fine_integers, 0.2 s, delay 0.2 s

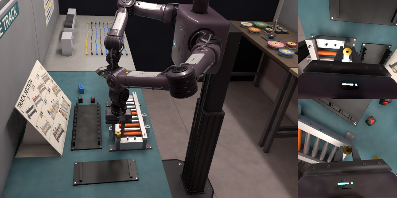R 439 -89 88, 0 0 -100, 56 -83 0, 25. L 439 271 88, 0 0 -100, 100 -1 0, 26. Base. Camera 533 1241 898, -19 -82 -53, -98 17 8
43929,-8868,8805,-30041,-9160,-32,2543,43858,27113,8838,22335,22091,-54,2552,0,0,0

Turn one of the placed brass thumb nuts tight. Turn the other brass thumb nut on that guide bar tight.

43840,-8857,8840,-30992,5224,-21,1517,43848,27172,8848,29984,9640,-62,1570,-2,2,-4
